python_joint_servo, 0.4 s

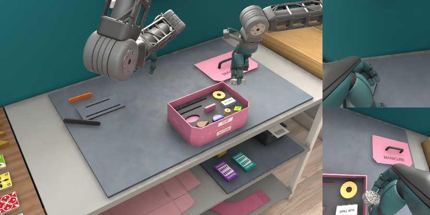R joints -42 26 -64 125 -41 -87 99, -8 -37 892, -35 21 -91, 78 -48 -41, 25, tips 15 28 124, 23 67 125, 6 68 125, -11 43 55. L joints -28 39 -44 129 -32 -88 100, 221 211 887, 0 0 -100, -76 -65 0, 47, tips 15 -15 124, 24 -78 125, 6 -78 125, -10 -40 66. Torso joints 532. Base. Camera -688 683 1560, 66 -40 -64, -52 -86 0
right.servo_j([-0.741, 0.449, -1.120, 2.188, -0.713, -1.521, 1.722])
right.gripper.move(0.025)
right.move_thumb(0.015, 0.028, 0.124)
right.move_index(0.023, 0.067, 0.125)
right.move_middle(0.006, 0.068, 0.125)
right.move_ring(-0.011, 0.043, 0.055)
left.servo_j([-0.485, 0.689, -0.776, 2.247, -0.566, -1.528, 1.746])
left.gripper.move(0.047)
left.move_thumb(0.015, -0.015, 0.124)
left.move_index(0.024, -0.078, 0.125)
left.move_middle(0.006, -0.078, 0.125)
left.move_ring(-0.010, -0.040, 0.066)
torso.move(0.532)
base.move(0.000, 0.000, 0.000)

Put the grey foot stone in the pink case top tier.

right.servo_j([-0.627, 0.165, -1.307, 1.930, -0.827, -1.577, 1.510])
right.gripper.move(0.010)
right.move_thumb(0.016, 0.039, 0.121)
right.move_index(0.023, 0.061, 0.123)
right.move_middle(0.006, 0.062, 0.123)
left.servo_j([-0.486, 0.690, -0.775, 2.245, -0.566, -1.525, 1.748])
left.move_thumb(0.015, -0.016, 0.124)
